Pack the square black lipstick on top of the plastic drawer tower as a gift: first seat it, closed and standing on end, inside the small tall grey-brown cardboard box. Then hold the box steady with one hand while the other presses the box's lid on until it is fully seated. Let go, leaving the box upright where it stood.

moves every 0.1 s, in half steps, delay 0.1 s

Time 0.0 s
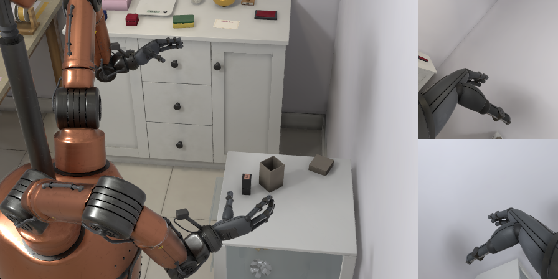C539 R515756513539483591588478459081t513490603i518589604m503590605r489590602e450706457 L463755674586483451453516413080t513510603i518411604m503411605r489410602e406698654

hold
Lm500501500
Li498500500m500516499r500509501
Li496500500m500537488r500536496
Li496500500m501547468r502554473
Li497500500m502535463r502544457
Lr502521462
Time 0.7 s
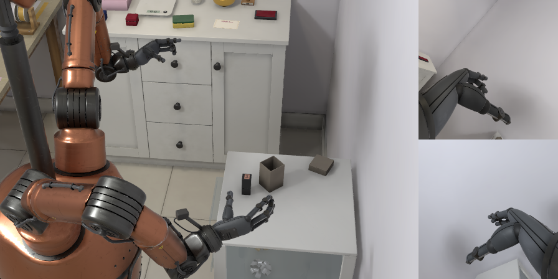C539 R515756514539484591588478459081t513490603i518589604m503590605r489590602e450706457 L463755674586483451453516413064t513510603i514411604m504455584r490457588e406698654

hold
Lm500501494
Lt500499500i500501500m500500496r500499496
L506504491506502502500t500488501i500511501m500500497
L513512479513504505500t500486501i500515501
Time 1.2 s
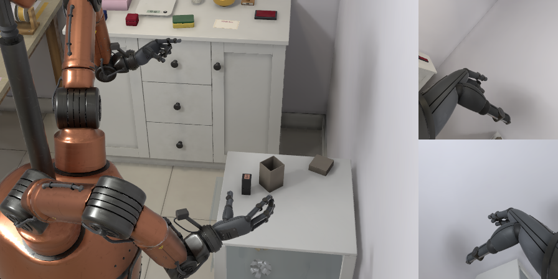C539 R515756514539484591588478459081t513490603i518589604m503590605r489590602e450706457 L463755674586484451453516413059t513509603i513413604m505463563r491467557e406698654

L522520466520506510500t500486501i500515501r500500499
L531526454527508513500t500488500i500507500
L535528449531510514500t500494500i500506500
L533528449533510515500t500499500i500501500
L533528449533510515500t500490499i500511499m500500498r500500499
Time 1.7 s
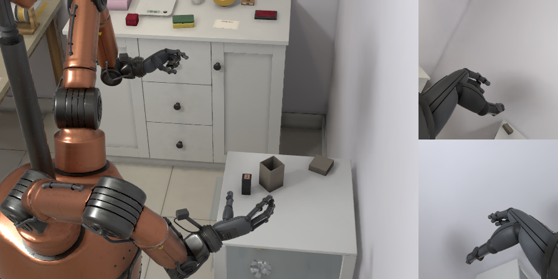C539 R515756514539484591588478459081t513490603i518589604m503590605r489590602e450706457 L471763661582508443444531423032t513491605i513430605m505463563r491466556e411698654

L533528449531510514500t500498500i500502500m500500499r501500500
L534528447531510514500t501487498i501514498m500500499r500500499
L536528448531510514500t500502500i500497500m500500501r500500501
L536528448531510514500r499500500
L533528449531510514500t499506501
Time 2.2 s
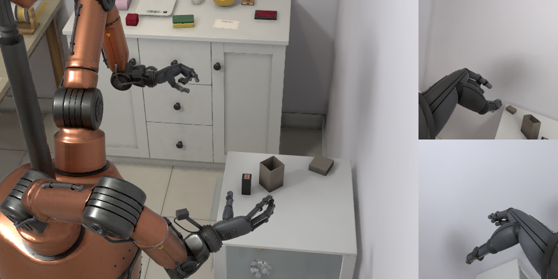C539 R515756514539484591588478459081t513490603i518589604m503590605r489590602e450706457 L480771648574533442433542439021t513484604i513438605m505463562r492467555e415696652

L533528449531510514500
L536528448533510515500r501500500
L537530446533510515500
L534530447531510514500
L535528445531510514500
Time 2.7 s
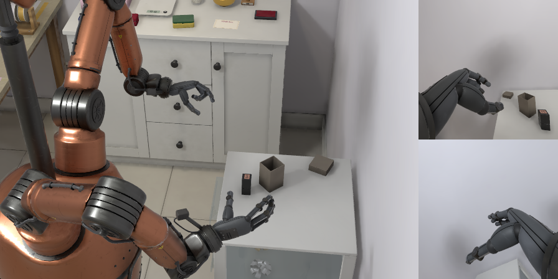C539 R515756514539484591588478459081t513490603i518589604m503590605r489590602e450706457 L489780634563559449422548459028t512489605i513433605m505463562r492466555e422694649

L537528446531508514500
L537530446531508514500
L534530447531510514500
L530526452527508513500
L524520462522506511500e556490462
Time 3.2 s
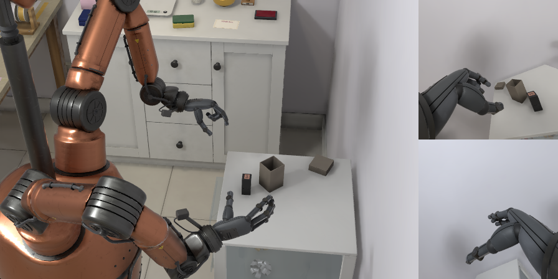C539 R515756514539484591588478459081t513490603i518589604m503590605r489590602e450706457 L499789619550579465413546480028t512489605i513433605m505463562r492466556e432694646

L518516471518506509500e572482438
L518512471517506507500e572482428
L522514468519506507500e571486421
L523518464520506508500e571490410
L524518462522506509500e565494403
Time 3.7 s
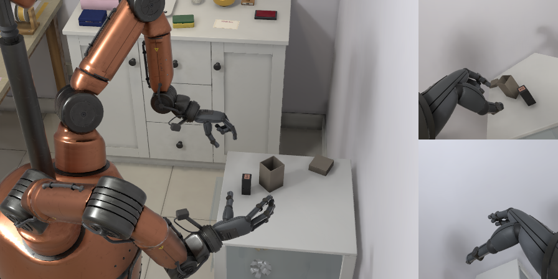C539 R515756514539484591588478458081t513490603i518589604m503590605r489590602e450706457 L504794611541588477409541493028t512489605i513433605m505463562r492466556e450691630

L528522457523506512500e562496389
L533526449529508514500e558502370
L534526447530510512500e546508370
L530524452526508510500e529510384
L520516467519504507500e516510418
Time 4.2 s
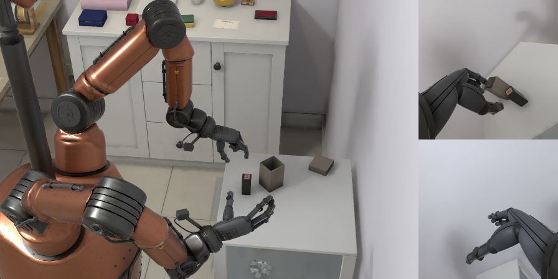C539 R515757513539483591588479458081t513490603i518589604m503590605r489590602e450706457 L511802599530595496405530508028t512489605i513433605m505463562r492466556e466691599

L509506484509502504500e507506451
Le504504474
L501500498
hold
Le501502492
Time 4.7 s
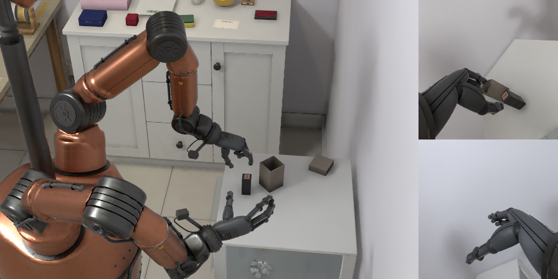C539 R515756514539484591588478459081t513490603i518589604m503590605r489590602e450706457 L514803596528596502404527512028t512489605i513433605m505463562r492466556e468692586

hold
hold
L504508500501502507500t500499500e503504488
L511520500500502517500e505510476
L515528500499500525500e509514478
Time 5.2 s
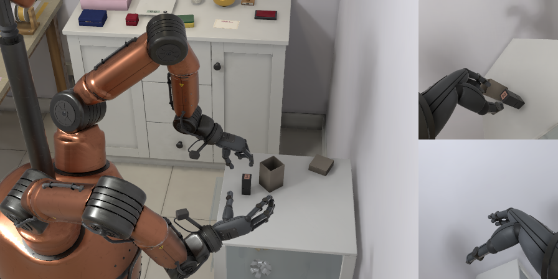C539 R515756514539484591588478459081t513490603i518589604m503590605r489590602e450706457 L514805596524597502404523513028t512489605i513433605m505463562r492466556e468693584

L517534500497500529500i500501501e510516485
L519536501499500525500e515522489
L514536501500500522500i500501500e519526490
L508530501499500513500e518526488
L502524501500500506500e515526484
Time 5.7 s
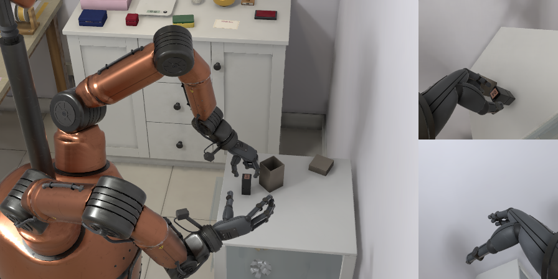C539 R515756514539484591588478459081t513490603i518589604m503590605r489590602e450706457 L518814596501600500401501512027t513488605i513434605m505463562r492466556e472698580

L500514500e509516488
Le503504497
hold
hold
Lt500488500i500512500
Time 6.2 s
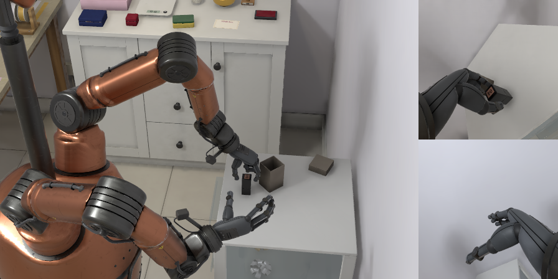C539 R515756514539484591588478459081t513490603i518589604m503590605r489590602e450706457 L518817596500600500401500512027t513488605i513434605m505463562r492466556e474702578

hold
Lt500488500i500512500
Lt500497499i500503499
Lt501493498i501507498m500500498r500500498
Lt501489496i502512496m500500497
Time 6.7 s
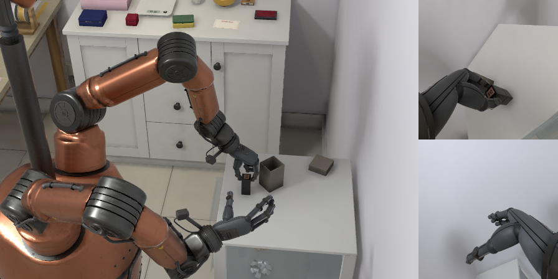C539 R515756513539484591588478459081t513490603i518589604m503590605r489590602e450706457 L518817596500600500401500512013t512479605i513443605m505463562r492466555e474702578

L500484500t501487497r500500497
L502456501t501487497i501513497m500500497
L506430502500502500500m500500497r500500498
L511408504r500500498e440426547
L527406513500504500500i502513496m500500497r500500498
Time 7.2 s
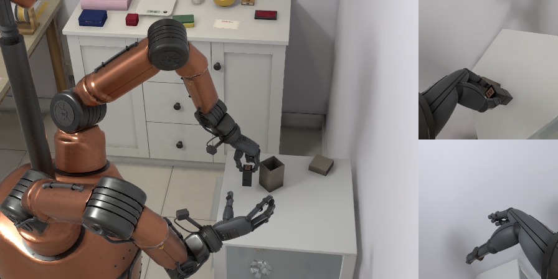C539 R515756513539483591588478459081t513490603i518589604m503590605r489590602e450706457 L519806596500600500401500513012t513478604i512444605m505463558r492466552e469694580

L548420521500506500500
L564446528500506500500m500500498r500500498
L574474532m500500498r500500498
L559494526500502500500
L529500514
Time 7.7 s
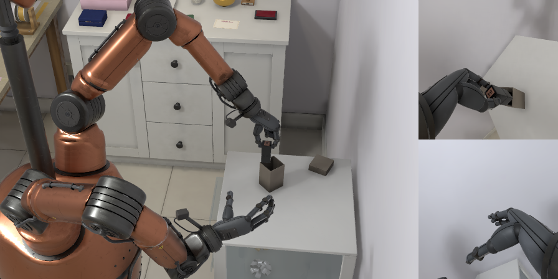C539 R515756514539484591588478459081t513490603i518589604m503590605r489590602e450706457 L534791603500600500401500517012t513479605i512444605m505463554r492466549e460686600

L510498502m500499499r499499499
L502498501
hold
hold
Lr500499499
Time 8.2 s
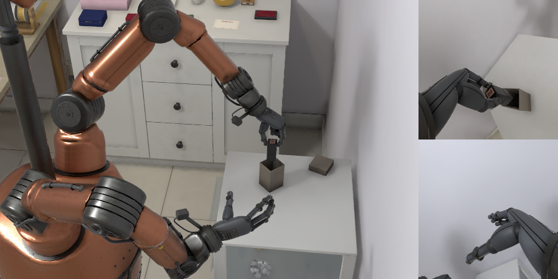C539 R515756514539484591588478459081t513490603i518589604m503590605r489590602e450706457 L537791604500600500402500517013t513479605i512444605m505462553r491465548e462688601

hold
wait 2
L501524498
L501548496500502500500
L501562498
L501564498
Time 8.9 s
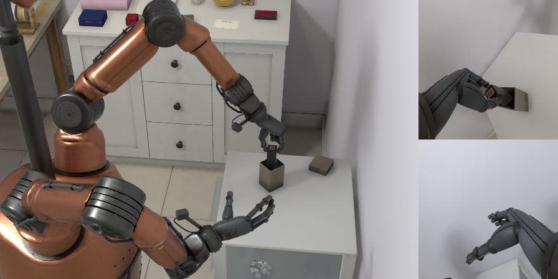C539 R515756514539484591588478459081t513490603i518589604m503590605r489590602e450706457 L537798604500600500402500518013t513479605i512444605m505462553r491464547e465691601

L501554498
R498498499 L500542500
L499526502
L499512502
L498504499
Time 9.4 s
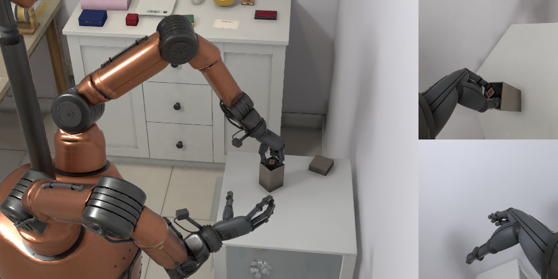C539 R515756513539484591588478459081t513490603i518589604m503590605r489590602e450706457 L537810604500600500402500518013t513479605i512444605m505462553r491464547e473700596

L498502499
hold
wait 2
L500498500t500493499i501506499
Lt501500500i500501500
Lt500502500i500498500
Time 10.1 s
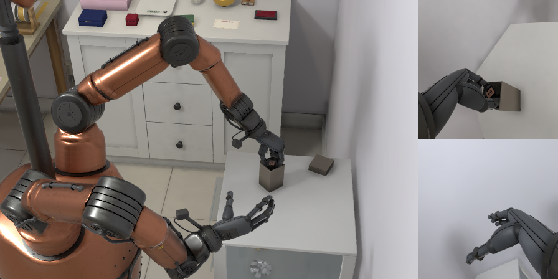C539 R515756513539484591588478459081t513490603i518589604m503590605r489590602e450706457 L537810603500600500402500518013t512479605i512444605m505462553r491464547e474701595

Lt500504500i500496500
hold
hold
hold
Lt500502500
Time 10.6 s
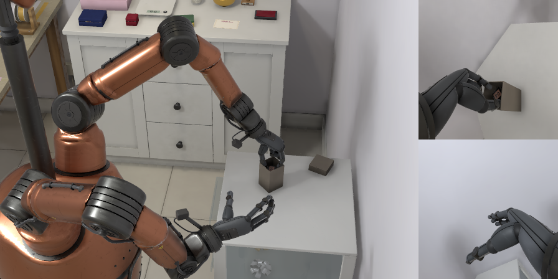C539 R515756513539484591588478459081t513490603i518589604m503590605r489590602e450706457 L537810603500600500402500518018t512482605i512440605m505462553r491464547e474701596

Li500499500
Li500498500
hold
Lt500502500
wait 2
R500516522499504504500 L500474500t500497499i500503499m500501509r500502508e485482516
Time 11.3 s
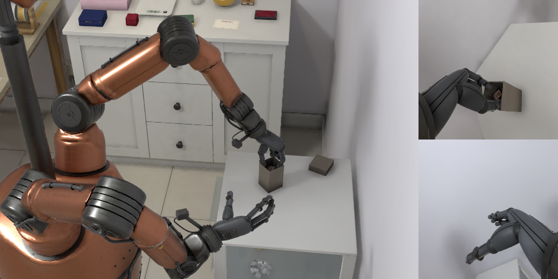C539 R515756513539484591588478459081t513490603i518589604m503590605r489590602e450706457 L537810603500600500402500518019t513483605i512440605m505462553r491464547e474701596

R499534547497510507500 L501452503500498500500t500492499i501508499m500501508r500502507e473466526
R499546568496514511500 L513454512497486497500t501487497i502512497m500500503r500500503e477474519
R500556580495518513500 L527466517493476495500t501488498i502511498m500500497r500500498e491490505
R501562582494518515500 L536484519491470494500t500502501i500498501m500500502r500500502e503504493
R501562582494518515500 L538494519492468493500i498492502m500501503e513512484
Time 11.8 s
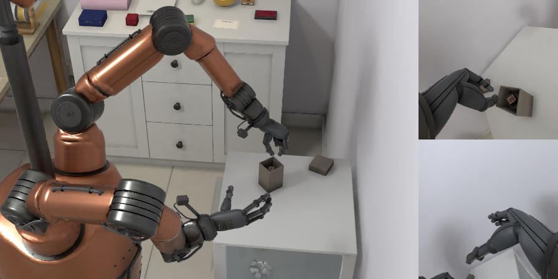C539 R515768529550490586585484449081t513490603i518589604m503590605r489590602e459713464 L541801606503600497400503506001t514471602i514451603m505463558r491466551e470696599

R499560584494520515500 L535500520492468493500m500500504
R498560585494520515500 L534500522492468493500
R500562586494518515500 L534504522492468493500
R502560587495518513500 L535504520492468493500
R501560584495518513500 L534508518492468493500
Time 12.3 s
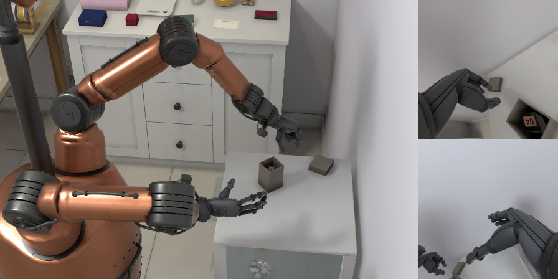C539 R516785552565503576576492435081t513490603i518589604m503590605r489590602e473730482 L551802612511599491404508475012t513478604i512443605m505464562r491466555e474700594

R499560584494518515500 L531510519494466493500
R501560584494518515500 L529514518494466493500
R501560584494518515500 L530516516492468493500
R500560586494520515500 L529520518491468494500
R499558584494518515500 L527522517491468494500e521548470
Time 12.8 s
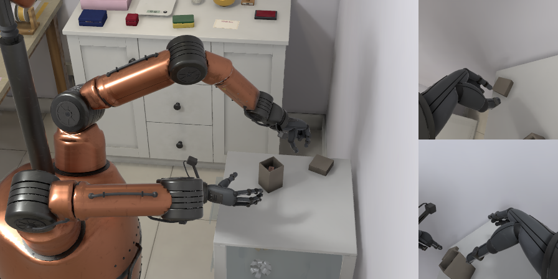C539 R517803575576516563564498423081t513490603i518589604m503590605r489590602e477749506 L560805616520597488417510446012t513478604i512443605m505464562r491466555e479709587

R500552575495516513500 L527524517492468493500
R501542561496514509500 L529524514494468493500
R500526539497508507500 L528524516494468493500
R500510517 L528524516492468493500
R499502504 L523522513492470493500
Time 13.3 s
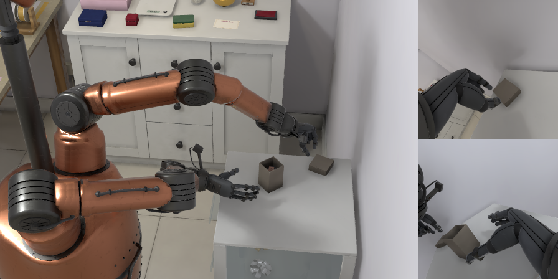C539 R517814591581526552554500416081t513490603i518589604m503590605r489590602e472762527 L568812621529595489438509422012t513478604i512443605m505464562r491466555e484722581

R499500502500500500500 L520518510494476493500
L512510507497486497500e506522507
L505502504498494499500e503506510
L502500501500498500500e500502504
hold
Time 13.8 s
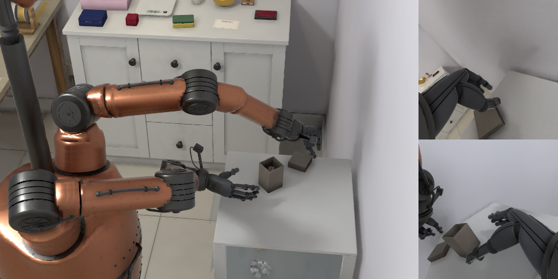C539 R517815591581526552554500416081t513490603i518589604m503590605r489590602e472762527 L572816624534594489451508413012t513478604i512443605m505464562r491466555e486730582

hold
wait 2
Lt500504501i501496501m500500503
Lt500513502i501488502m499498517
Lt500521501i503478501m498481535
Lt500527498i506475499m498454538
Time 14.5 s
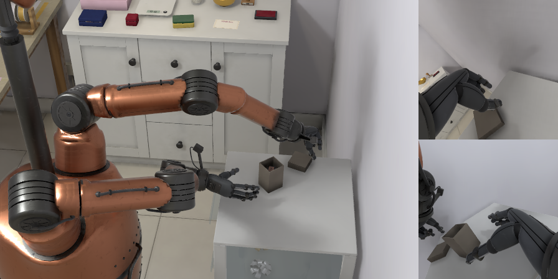C539 R517815591581526552554500416081t513490603i518589604m503590605r489590602e472762527 L572816623534594490451508413024t513486606i513434607m505464573r491466555e486730582

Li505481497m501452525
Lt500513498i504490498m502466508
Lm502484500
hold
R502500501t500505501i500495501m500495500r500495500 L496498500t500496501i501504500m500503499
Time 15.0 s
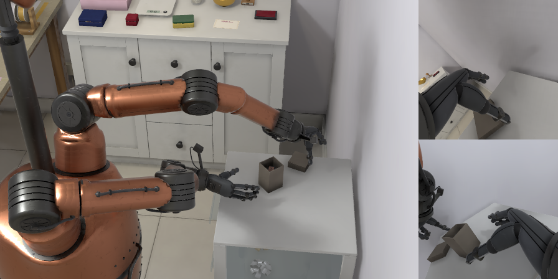C539 R517815591581526552554500416081t513490603i518589604m503590605r489590602e472762527 L572816623534594490451508413080t513510603i519412605m505412606r491466555e486730582

R513508512 L481502505505496504500m500504500
R527516524i500495501m500495500r500495500 L466506510509494510500t500495501m500504500e496490488
R539520533t500505501m500499500r500497500 L454518514509494514500t500493501e497492490
R545520538t500513502i500494501m500498500 L454530514509494514500t500499500m500501500e499504487
R548518536t500505501i500498500 L471538508507494509500t500496501i500496499m500502500e503522488
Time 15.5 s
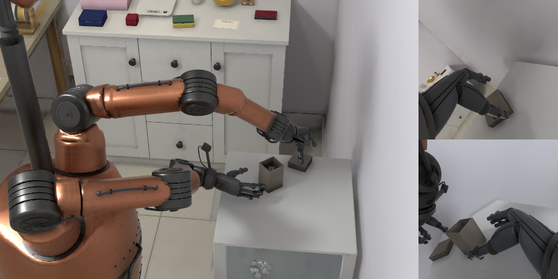C539 R524818597581526552554500416075t513496605i518583606m503584605r490584602e470765532 L564819626526596497454509412073t513503605i520420607m505416605r491466555e486729580

R546516531t500509501i500495501m500496500 L488540502t500502500i500499499m500501500
R536512523t500494499i500503499m500499500 L497532501502500501500i500498499
R524508516e482508529 L500522500i500498499
R512502509 L498510499i500498499
R503498503 L498502499i500499499
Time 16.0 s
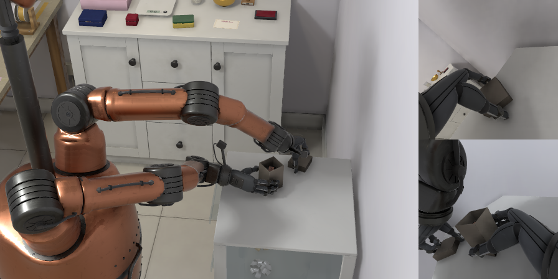C539 R534822604581526552554500416071t513498605i518582605m503582605r490583602e463770541 L562827627523597500455511411073t513505605i519421607m505417605r491466555e487736577

hold
Li500498499
Li501494498
Ri500498500m500499500r500499500 Li501492498m500501500
Rt500510500i500487500m500488500r500488500 Lt500489500i501502498m500512500
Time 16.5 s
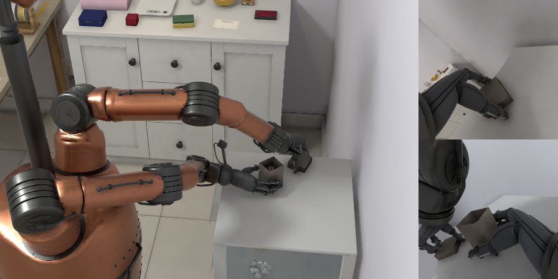C539 R534822604581526552554500416073t513497605i518583605m503582605r490583602e463770542 L561828627524597500455511411073t513505605i519422607m505417605r491466555e487736577

hold
Rt500509499i500488500m500488500r500489500 Lm500512500
Rt500508499i500495500m500493500r500490500 Lt500499500i500507499m500500499
Rt500509500i500495500m500495500r500495500 Lt500497500i500499500m500502500
Rt500504500i500497500m500499500r500495500 Lt500486500i499503500m500506499r500500498
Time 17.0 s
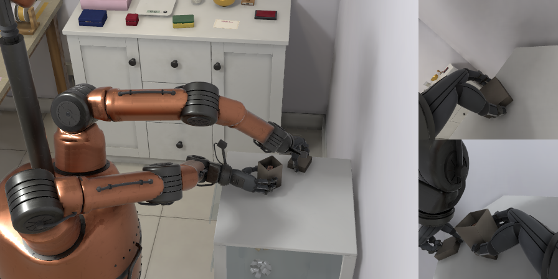C539 R534822604581526552554500416049t513507604i518569605m503569605r490568602e463770542 L561828627524597500455511411058t513497605i520427606m505426605r491466555e487736577

Rt500514499i500492499m500497499r500498500 Lt501475498i499507501m500512499
Rt501524496i500487498m500494498r500497499 Lt501475497i499510500m500513498r500500498
Rt501527495i500486498m500493498r500496499 L496484499500502500500t501475496i499512499m500515497r500500498
Rt501528495i500485498m500491499 L493458495500504500500m500516497r500500498
Ri499484498 L483436484500512500500r500500498
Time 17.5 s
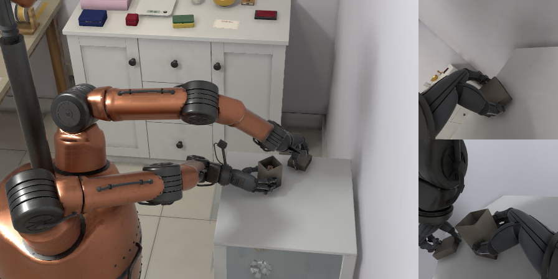C539 R534822604581526552554500416046t513509604i518567605m503567605r489567602e463770542 L561825626524597499454510412054t513493605i520427606m505427605r491466552e486735577

L466424471499522502500m499515498r500500498
L455420461499530502500
L451422457500532500500i500510500m500514498r500499498
L447436451500534500500e457450435
L439456443502534501500e457464435
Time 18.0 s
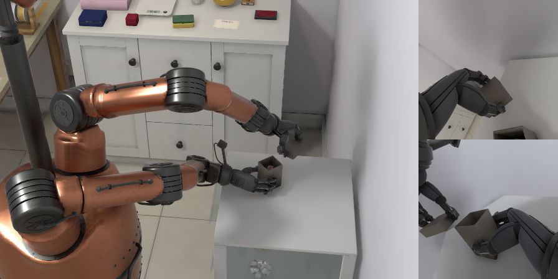C539 R534822603581526552554500416046t513509605i517567605m503567606r489567602e463770542 L551805617523597493434510426053t513494605i520427605m505428605r491466549e479717565

L439478443502532501500r500499498e462482438
L442494447500528500500e469498442
L457502461499518502500e478504459
L480502481499508502500e490502483
L493502495500504500500
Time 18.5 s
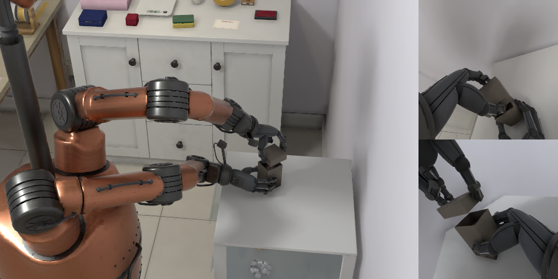C539 R534822603581526552554500416046t513509605i517567606m503567606r489567602e463770542 L537801603520597489418510443053t513494605i520427606m506428605r491464547e469713549

L498500499
hold
hold
hold
L498502499
L498506499504500500500
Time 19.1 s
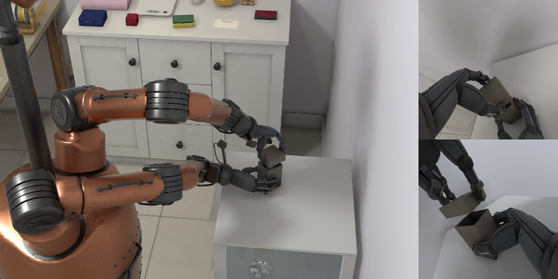C539 R534822604581526552554500416046t513509605i517567606m503567606r489567602e463770542 L536801603520597489418511444053t513494605i520427606m506428605r491464547e469713548

L498508499506502500500
L498508499506502500500
L498508499506502500500
L499508497508502501500
L499508497509502499500
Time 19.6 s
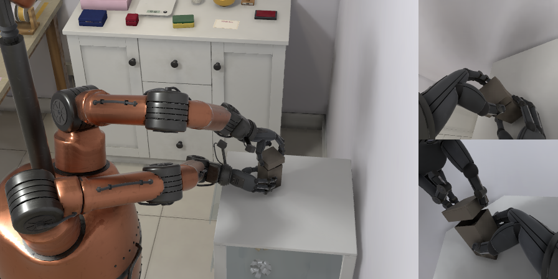C539 R534822604581526552554500416046t513509605i517567606m503567606r489567602e463770542 L536804603520598494417513446053t513494605i520427606m506428605r491464547e469717545

L498508499507502499500
Rt500527494 L498508499
L500508500502500501500
L501506503
L500502506
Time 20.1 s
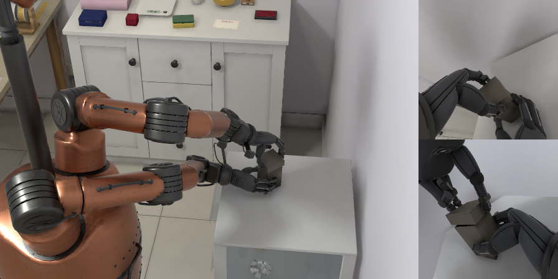C539 R534822604581526552554500416046t513509604i517567606m503567606r489567602e463770542 L536806603520598498416516448053t513494605i520427606m506428605r491464547e468722541

L500502506498500499500
L500504504493500501500
L501506503490500503500
L501506503488500502500
L499508502
